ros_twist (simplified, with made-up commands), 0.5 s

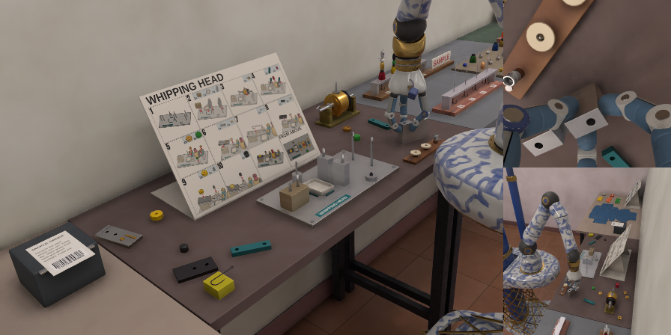R 377 -57 47, 0 1 -100, 99 15 0, 20, tips 0 -17 146, 18 10 146, -15 9 146. Base. Camera -257 1056 581, 66 -60 -45, -70 -71 -9

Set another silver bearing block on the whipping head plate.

twist: {linear: {x: 0.000, y: 0.000, z: 0.033}, angular: {x: 0.00, y: 0.00, z: 0.12}}
gripper: {position: 0.006}
thumb: {thumb_x: 0.000, thumb_y: 0.000, thumb_z: 0.000}
index: {index_x: 0.000, index_y: 0.000, index_z: 0.000}
middle: {middle_x: 0.000, middle_y: 0.000, middle_z: 0.000}
cmd_vel: {linear: {x: 0.000, y: 0.000}, angular: {z: 0.000}}
